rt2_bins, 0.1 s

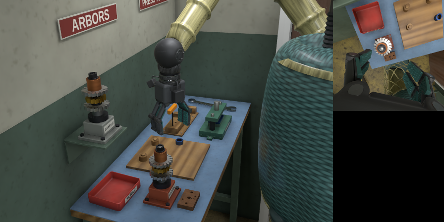R 411 224 280, 1 0 -100, -14 -99 -1, 90. Camera -290 872 774, 67 -61 -42, -68 -73 -3

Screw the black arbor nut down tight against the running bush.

0 121 119 132 128 128 139 50
